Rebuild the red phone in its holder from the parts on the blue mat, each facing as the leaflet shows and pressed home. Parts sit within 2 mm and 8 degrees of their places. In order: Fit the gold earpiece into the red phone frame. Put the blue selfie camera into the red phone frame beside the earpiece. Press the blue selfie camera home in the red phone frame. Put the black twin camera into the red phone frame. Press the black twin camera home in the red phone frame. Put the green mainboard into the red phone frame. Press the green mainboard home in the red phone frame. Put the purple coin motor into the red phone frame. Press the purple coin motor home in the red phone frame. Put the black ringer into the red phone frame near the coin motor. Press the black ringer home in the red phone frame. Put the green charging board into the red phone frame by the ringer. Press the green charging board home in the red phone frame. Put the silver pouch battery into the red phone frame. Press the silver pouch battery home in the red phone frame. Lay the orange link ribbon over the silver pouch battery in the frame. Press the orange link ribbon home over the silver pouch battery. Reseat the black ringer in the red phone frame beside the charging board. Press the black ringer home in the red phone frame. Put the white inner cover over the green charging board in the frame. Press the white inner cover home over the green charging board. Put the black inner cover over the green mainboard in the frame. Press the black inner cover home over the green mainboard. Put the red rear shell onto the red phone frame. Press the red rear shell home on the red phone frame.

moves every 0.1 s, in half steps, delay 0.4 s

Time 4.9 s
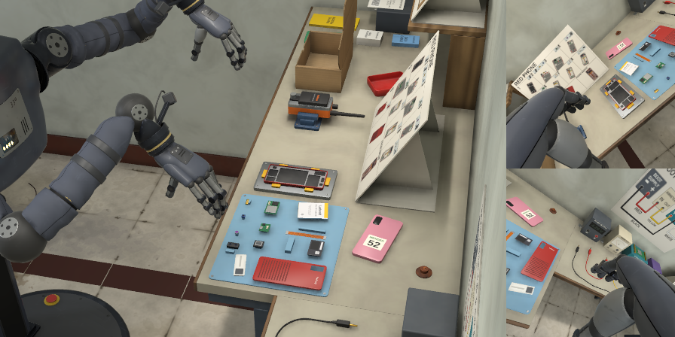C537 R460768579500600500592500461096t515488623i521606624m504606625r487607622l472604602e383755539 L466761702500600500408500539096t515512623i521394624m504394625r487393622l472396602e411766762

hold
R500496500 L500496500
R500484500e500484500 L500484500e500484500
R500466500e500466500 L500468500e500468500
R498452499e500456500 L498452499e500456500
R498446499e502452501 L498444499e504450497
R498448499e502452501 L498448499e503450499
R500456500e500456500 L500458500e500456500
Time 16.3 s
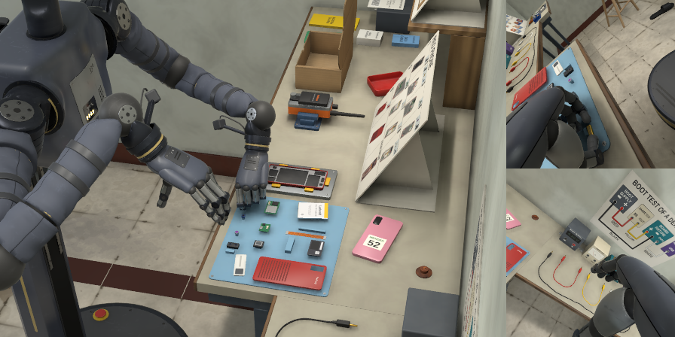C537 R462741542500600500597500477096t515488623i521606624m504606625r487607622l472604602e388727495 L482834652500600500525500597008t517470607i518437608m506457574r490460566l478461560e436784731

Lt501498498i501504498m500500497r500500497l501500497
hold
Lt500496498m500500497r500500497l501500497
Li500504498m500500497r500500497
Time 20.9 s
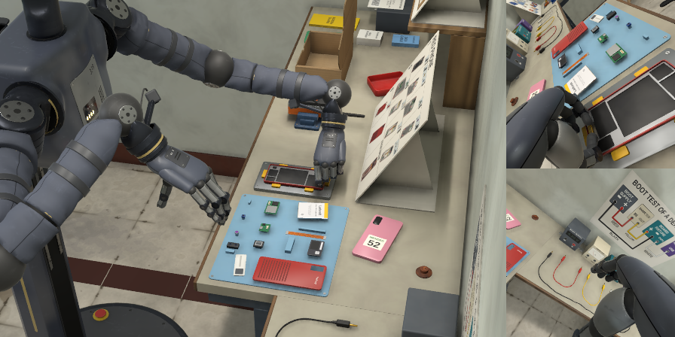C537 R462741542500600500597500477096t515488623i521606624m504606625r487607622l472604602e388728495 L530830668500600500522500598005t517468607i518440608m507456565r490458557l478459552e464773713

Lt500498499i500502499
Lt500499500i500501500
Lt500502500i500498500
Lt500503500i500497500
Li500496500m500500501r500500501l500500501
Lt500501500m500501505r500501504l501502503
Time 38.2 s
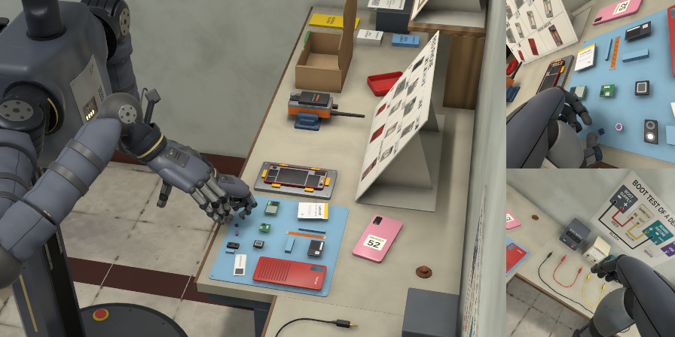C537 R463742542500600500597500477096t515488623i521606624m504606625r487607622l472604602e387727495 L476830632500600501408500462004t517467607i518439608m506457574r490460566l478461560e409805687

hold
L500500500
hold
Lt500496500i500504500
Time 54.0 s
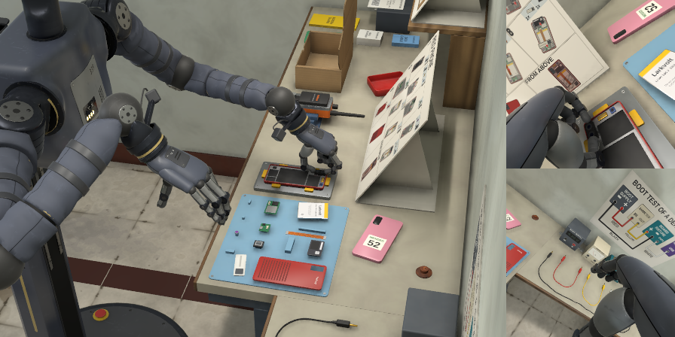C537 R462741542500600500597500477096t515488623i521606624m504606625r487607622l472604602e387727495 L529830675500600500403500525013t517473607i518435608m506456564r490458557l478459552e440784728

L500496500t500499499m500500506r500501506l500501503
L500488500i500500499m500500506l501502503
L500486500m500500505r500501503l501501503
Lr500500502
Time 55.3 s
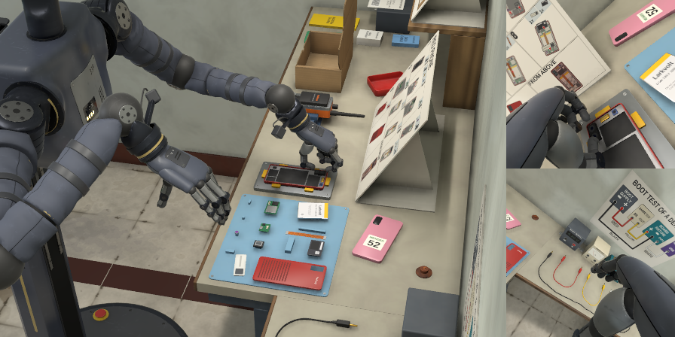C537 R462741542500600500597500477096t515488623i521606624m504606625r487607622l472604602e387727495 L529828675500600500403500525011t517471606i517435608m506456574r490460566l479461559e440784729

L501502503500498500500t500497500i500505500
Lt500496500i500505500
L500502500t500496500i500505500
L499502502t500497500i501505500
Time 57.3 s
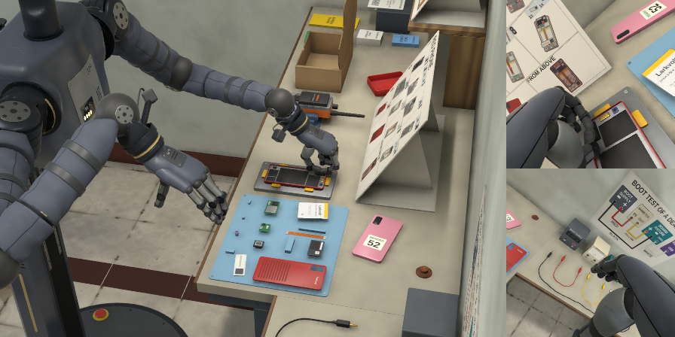C537 R461741542500600500597500477096t515488623i521606624m504606625r487607622l472604602e387727495 L530830675503600499403503524000t517461604i520450604m506456568r491460560l479461555e439785728

L497492501t499514503i497480503m500499504r500501504l500501503
L493482496t499516502i497481502m500500502r500500502l500500502
L482472486t500511500m500501503r500500502l500500502
L467472473t500504500i500498500
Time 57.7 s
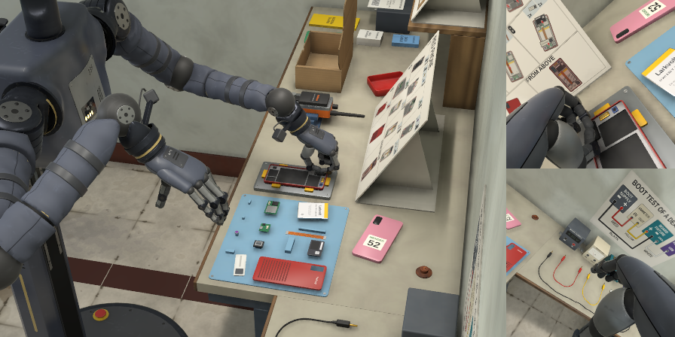C537 R462742542500600500597500477096t515488623i521606624m504606625r487607622l472604602e387727495 L529830676500600500403500524004t517467606i518439607m507456570r490460562l479461556e440784728

L452476459t500499500i500502500r500500502l500500502
L440484447
L435490443
L433496442i500501500
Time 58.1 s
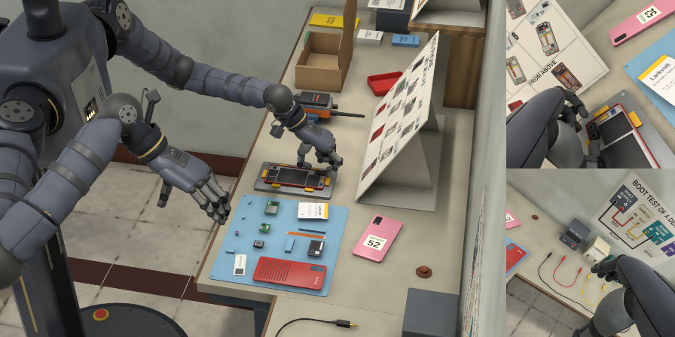C537 R462741542500600500597500477096t515488623i521606624m504606625r487607622l472604602e388727495 L524825672500600500403500524022t517479607i517427608m506456574r490460565l479461559e439784729

L434500440
L441506446
L449508455
L460512465
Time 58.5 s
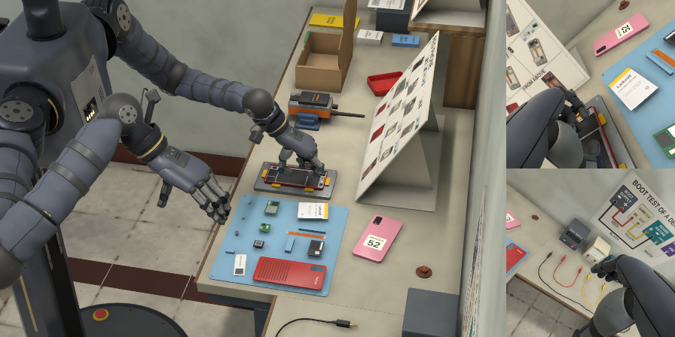C537 R462741542500600500597500477096t515488623i521606624m504606625r487607622l472604602e388727495 L512823661500600500403500524020t517477607i517429608m506456574r490460566l478461560e434788726

L474514477
L486514488
hold
hold
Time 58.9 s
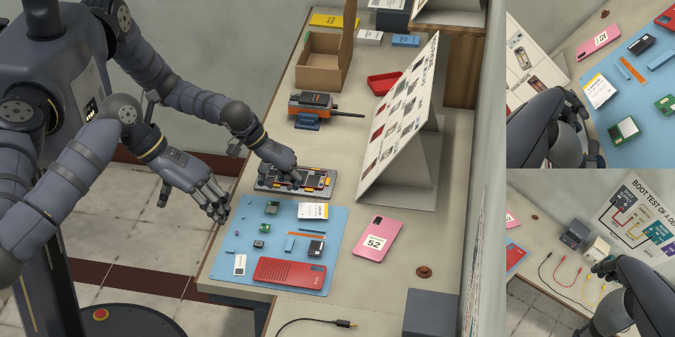C537 R462741542500600500597500477096t515488623i521606624m504606625r487607622l472604602e388727495 L501824651500600500403500524019t516477607i517429608m506456574r490460566l478461560e430793721

hold
L497506485
L494514469
L493520471
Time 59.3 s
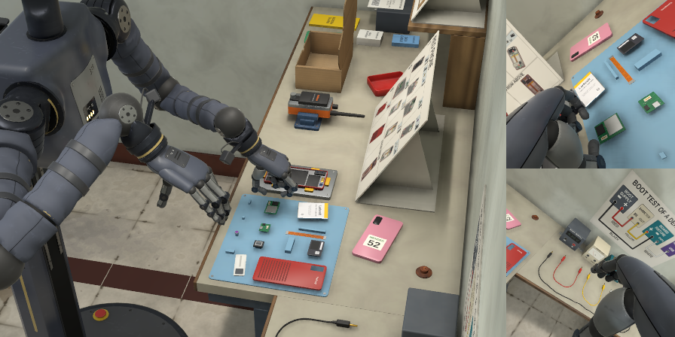C537 R462741542500600500597500477096t515488623i521606624m504606625r487607622l472604602e388727495 L499826650500600500403500524019t516477607i517429608m506456574r490460566l478461560e429794720

L495522484e499502493
L497520494e498500499
L500516500
hold
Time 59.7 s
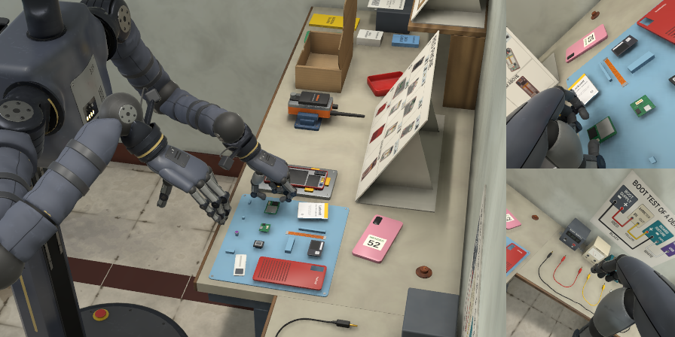C537 R462741542500600500597500477096t515488623i521606624m504606625r487607622l472604602e388727495 L498828645500600500403500524019t516477607i517429608m506456574r490460566l478461560e428796716

L500504500
hold
hold
Lt501497500i501504500
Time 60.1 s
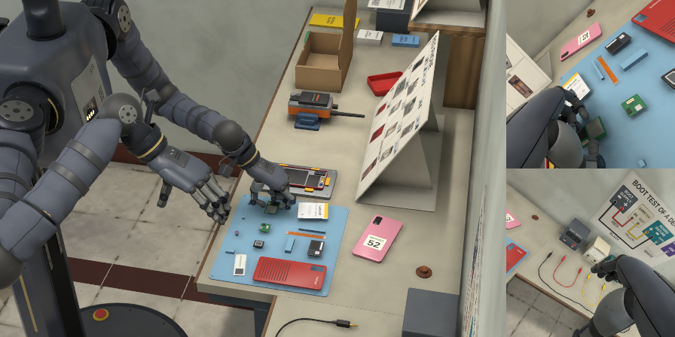C537 R462741542500600500597500477096t515488623i521606624m504606625r487607622l472604602e387727495 L497832644500600500403500524019t516477607i517429608m506456574r490460566l478461560e428796716

Lt501496500i501505500
Li501505500
Lt500497500i500505500
Li500505500
Li500502500
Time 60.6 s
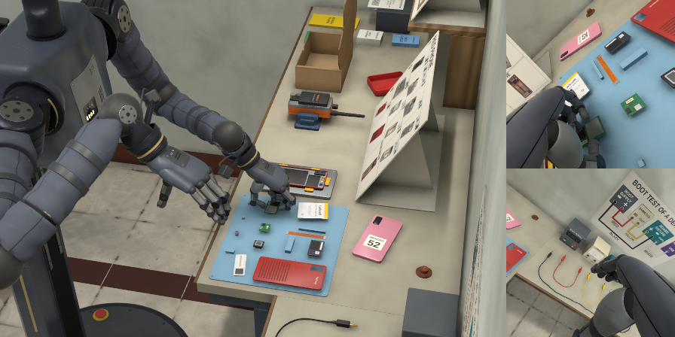C537 R462741542500600500597500477096t515488623i521606624m504606625r487607622l472604602e387727495 L498832644500600500403500524015t517475607i518432608m506456574r490460566l478461560e428796716

Lt500500499i500501499r500499499l501500499
Lt500498498i500502498m500500497r500500497l501500497
hold
Lt501496499i501504499m500500497r500500497l500500497
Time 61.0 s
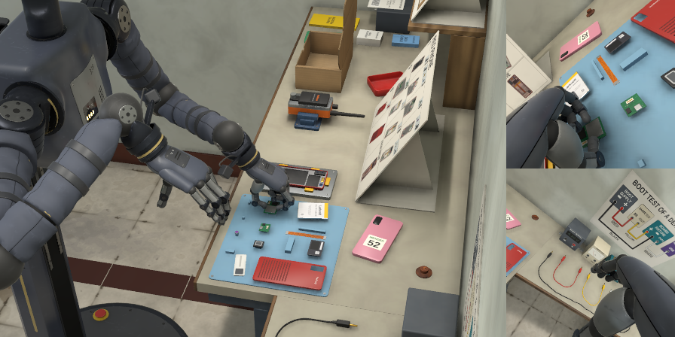C537 R462741542500600500597500477096t515488623i521606624m504606625r487607622l472604602e387727495 L498832644500600500403500524011t517473607i518437608m507456574r490460566l478461560e428796716

Lt500497499i501505499m500500497r500500497
Lm500500497r500500497l500500498
Lm500500497r500500497l501499498
L500500500
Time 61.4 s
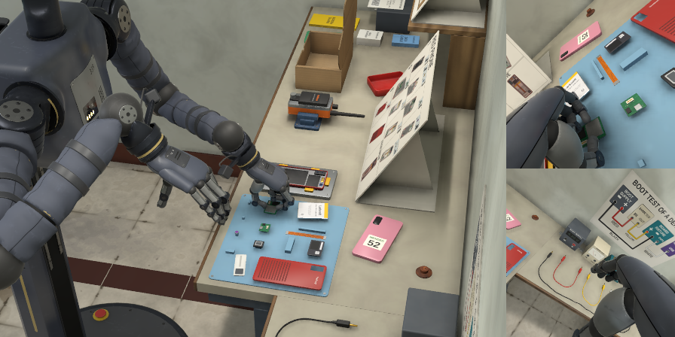C537 R462741542500600500597500477096t515488623i521606624m504606625r487607622l472604602e387727495 L498832644500600500403500524011t517472606i518436607m507456571r490460563l479461557e428796716

L500494500m500500497r500499498l500499498
L501486503
L510474510
L522468518m500499499r499499499l500499499
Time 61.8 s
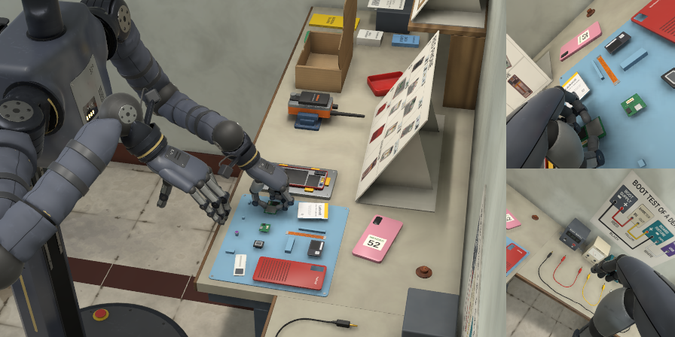C537 R462741542500600500597500477096t515488623i521606624m504606625r487607622l472604602e387727495 L498832644500600500403500524011t518472607i518436608m507456567r490460560l479460554e428796716

L544470537
L563478556500498500500
L577488568
L581498570500498500500
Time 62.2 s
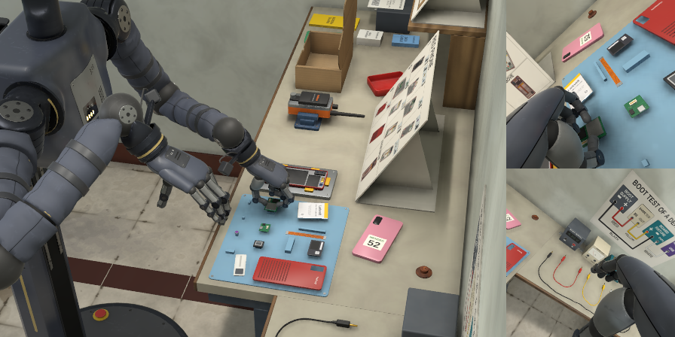C537 R462741542500600500597500477096t515488623i521606624m504606625r487607622l472604602e387727495 L499828646500600500403500524011t518472607i518436608m507456565r490459558l479459553e430794717

L569506562500498500500
L553512549500498500500
L534516530
L518516517500498500500
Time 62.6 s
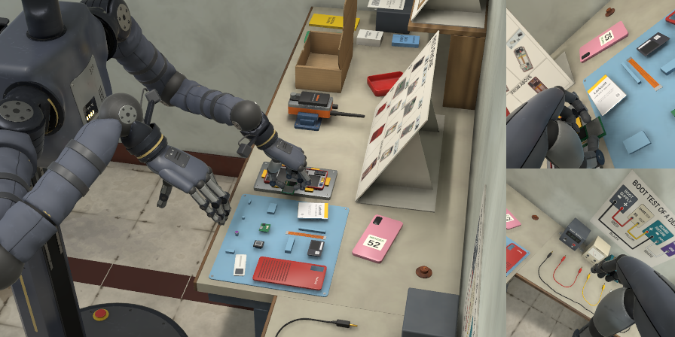C537 R463741542500600500597500477096t515488623i521606624m504606625r487607622l472604602e387727495 L515824659500600500403500523011t518472607i518436608m507455564r490459557l478458552e436789723

L508512506
L501504503
hold
hold
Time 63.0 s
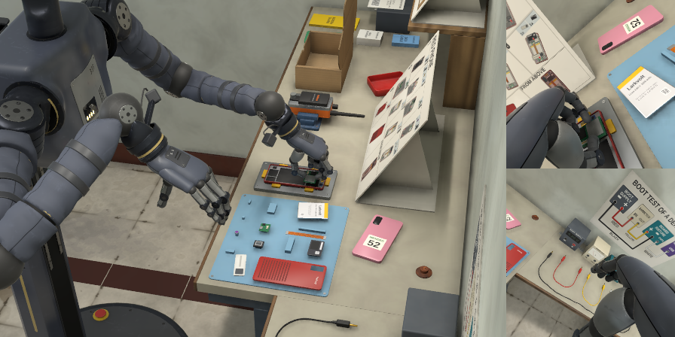C537 R463741542500600500597500477096t515488623i521606624m504606625r487607622l472604602e387727495 L523827666499600500403499522011t518472607i518436608m507455564r490459557l478458552e439787724

L498506499498500495500
L498512499498500492500
L498510499
L500506500
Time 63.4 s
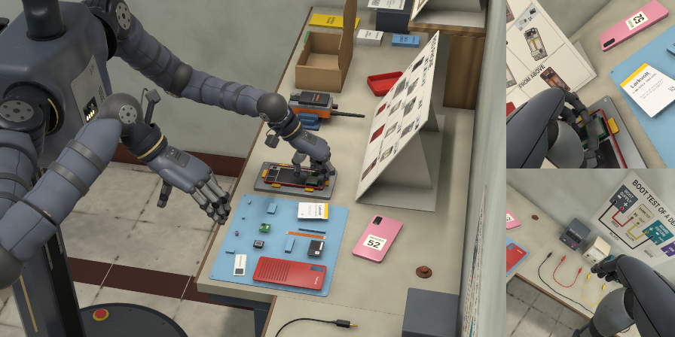C537 R462741542500600500597500477096t515488623i521606624m504606625r487607622l472604602e387727495 L524828667499600500402499522011t518472607i518436608m507455564r490459557l478458552e439787724

hold
hold
hold
hold
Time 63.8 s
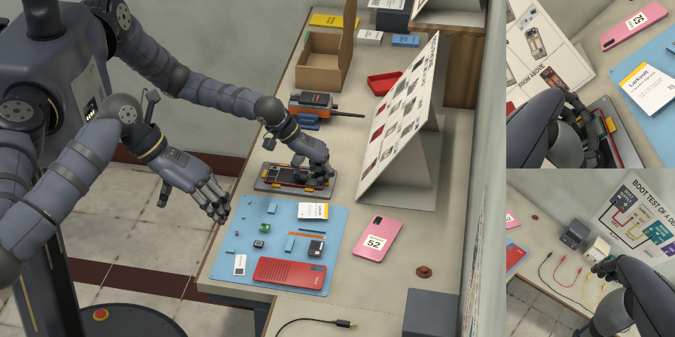C537 R462741542500600500597500477096t515488623i521606624m504606625r487607622l472604602e387727495 L524830667503600499402503522011t518472607i518436608m507455564r490459557l478458552e437788725

hold
Lt500498499r500499500
Lt500499499i500502499
Lt500501500i500499500r500501500
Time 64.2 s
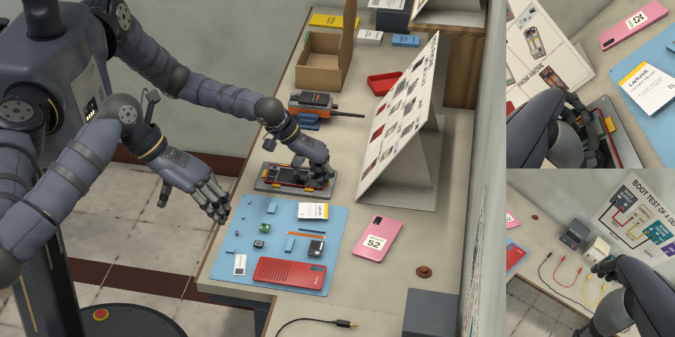C537 R462741542500600500597500477096t515488623i521606624m504606625r487607622l472604602e387727495 L524830667503600499402503522011t518472607i518436608m507455564r490459557l478458552e437788725

Lt500502500i500498500r500501500
Lt500504500i500497500
Lt500502500i500497500m500501504r500500502l500501501
Lr500500503
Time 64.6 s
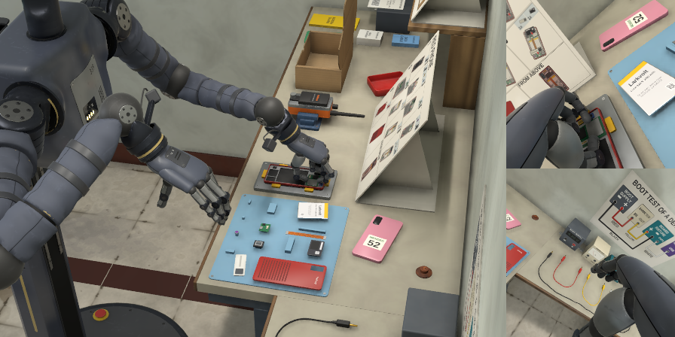C537 R462741542500600500597500477096t515488623i521606624m504606625r487607622l472604602e387727495 L524830667503600499402503522011t518472607i518436608m507455564r490458557l478458552e437788725

L500492500r500500502l500500502
L500486500r500500502l500500502
L500488500i499500500m500500503r500500502
Lm500500504r500501504l500500502
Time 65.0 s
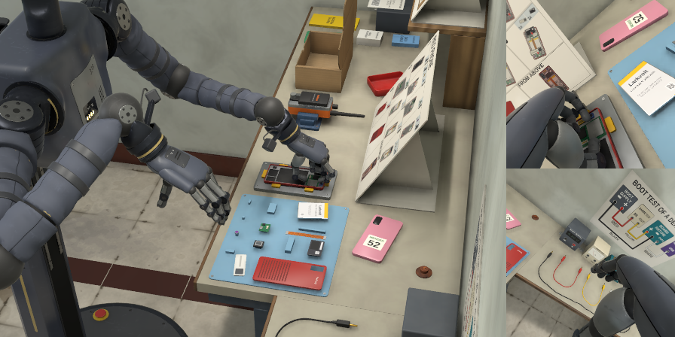C537 R462741542500600500597500477096t515488623i521606624m504606625r487607622l472604602e387727495 L524830667503600499402503522015t518475607i518433608m507456567r490459559l478459553e437788725

Lm500500504r500501504
Lm500500503r500500502l500500502
Lt500496500i501504500m500500502r500500502l501502504
L502500501500502500500t500494500i501505500
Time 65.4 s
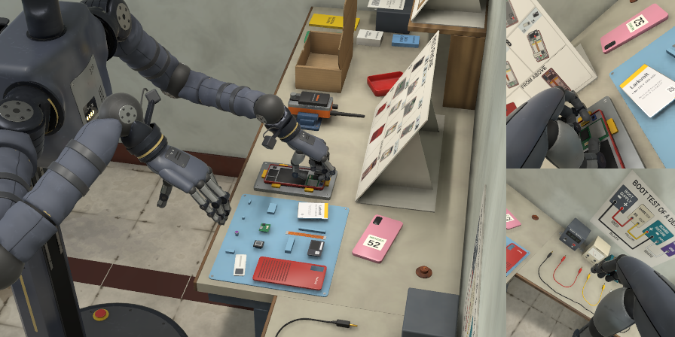C537 R462741542500600500597500477096t515488623i521606624m504606625r487607622l472604602e387727495 L524828667503600499402503522015t518475607i517432608m507457571r490460563l478459556e437788725

Li501505500
L499500502501502503500i501505500
L499502502i501505500
L501502503t500499500i500505500
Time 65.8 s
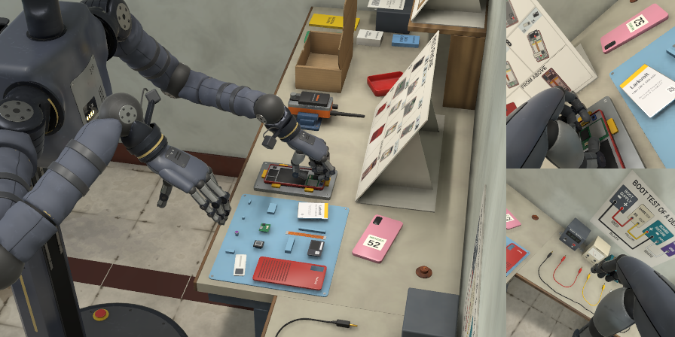C537 R462741542500600500597500477096t515488623i521606624m504606625r487607622l472604602e387727495 L524828667503600499403503522009t518470607i518436608m507457574r490460566l479461559e437788725

L501502503502502501500t500497500i500505500
L501502503501502503500t500496500i500505500
L499504502t500496499i501505499
L500504500t500496499i501504499
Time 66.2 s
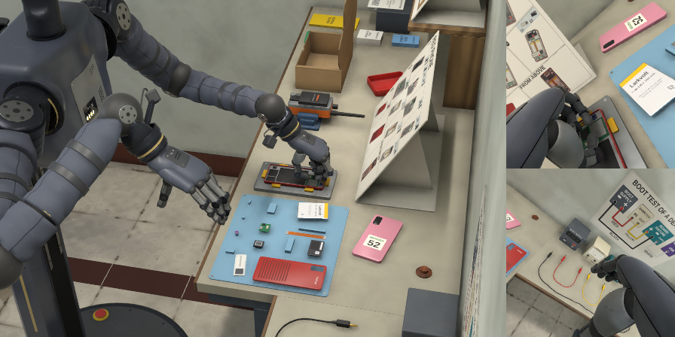C537 R462741542500600500597500477096t515488623i521606624m504606625r487607622l472604602e387727495 L524829667502600499403502523004t518468607i519442608m507457574r490460566l479461560e438787725

L500504500500502500500
L500506500t500497500
L500510500t500497500
L498514499t500496500
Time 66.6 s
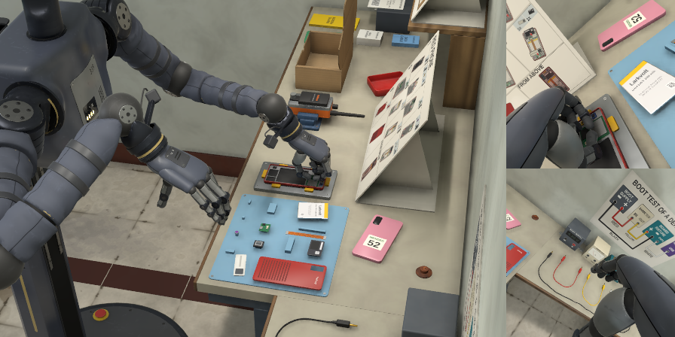C537 R463741542500600500597500477096t515488623i521606624m504606625r487607622l472604602e387727495 L524829668500600500403500524000t518464606i519448608m507457574r490460566l479461560e438787725

L498520499t500496500
L498526499t500498500i499499501
L497534501t500499499i500502500m500500499r500499499l500500499
L499542502t500498499i500503499m500500497r500500497l501500497
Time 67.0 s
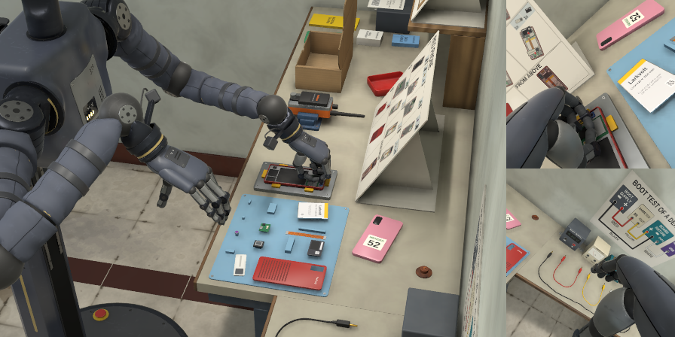C537 R462741542500600500597500477096t515488623i521606624m504606625r487607622l472604602e387727495 L524830668501600500403501525000t518461606i520449607m507457574r490460566l479461560e438787725

L497546501
L496546503m500500497r500500497l501500497
Lm500500497r500500497
Li500502502m500500497r500500497l500500498
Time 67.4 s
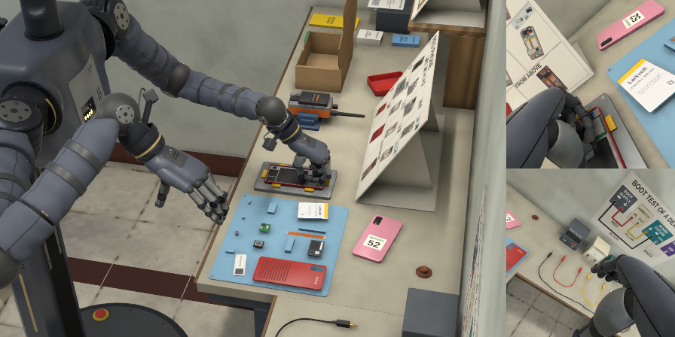C537 R462741542500600500597500477096t515488623i521606624m504606625r487607622l472604602e387727495 L524831667503600499403503525000t517461604i520450605m507456573r490460565l479461558e437787725

hold
L495544502m500500498r500500498l500500498
L495530502t501498502i500499503m500500499r500499500l501500500
L495512502t501502502i499494503m500500502r500499503l500500503
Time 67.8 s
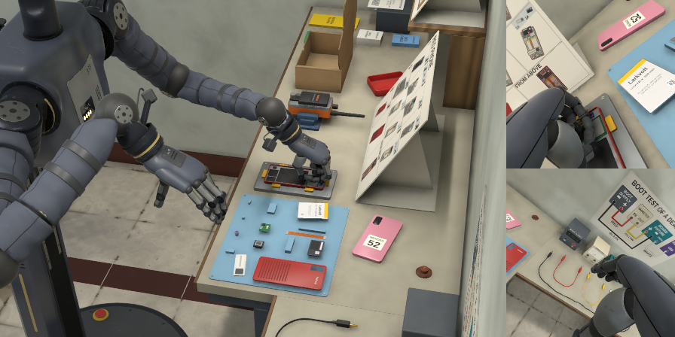C537 R461741542500600500597500477096t515488623i521606624m504606625r487607622l472604602e387727495 L524831667503600498403503525000t517461603i520450604m507456568r490460561l479461555e437788725

L497496501t500506502i498490503r500500504
L496484498t500507502i498490503m499500506r500501503
L486472488t500505502i498491503m499500505r500500502l500500502
L470468475i499497501r500500502e499498502
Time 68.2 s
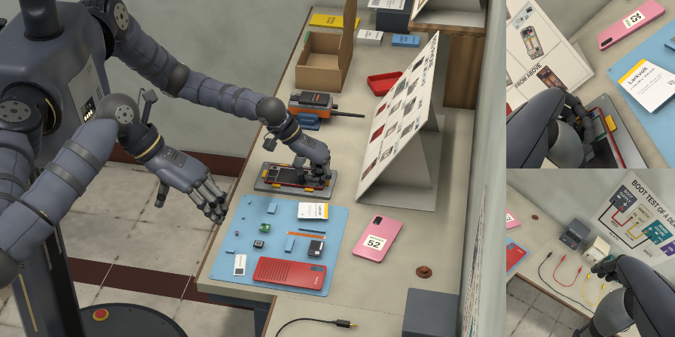C537 R462742542500600500597500477096t515488623i521606624m504606625r487607622l472604602e387727495 L524831667501600499403501525000t518461604i520448605m507456569r490460562l479461556e438787725

L450474458l500500502
L435480443i500501500r500500502
L425488433
L421492431
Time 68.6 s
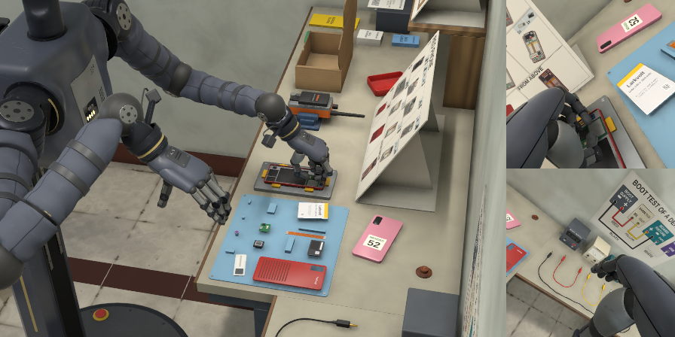C537 R462741542500600500597500477096t515488623i521606624m504606625r487607622l472604602e388727495 L521826665500600500403501525005t518467606i518438608m506456574r490460565l479461558e438787725

L419494430t500499500
L419498430
L421502431
L423504432
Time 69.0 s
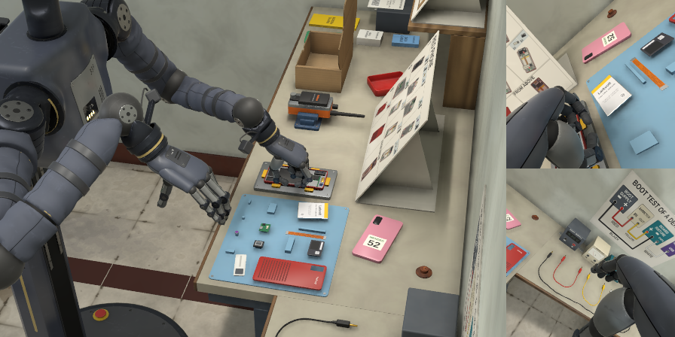C537 R463741542500600500597500477096t515488623i521606624m504606625r487607622l472604602e388727495 L505823652501600500403501525005t518468607i518439608m506456574r490460566l478461559e433792721

L431506438e479520459
L441510448
L458512464
L474514477
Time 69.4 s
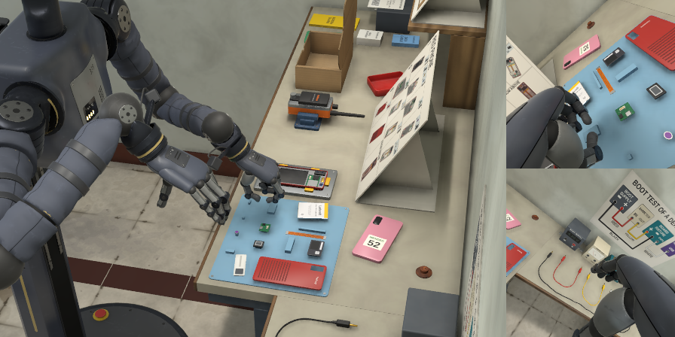C537 R462741542500600500597500477096t515488623i521606624m504606625r487607622l472604602e388727495 L488823637501600500403501525004t518467607i518439608m506456574r490460566l478461559e427798711

L488510489
hold
hold
L497508485
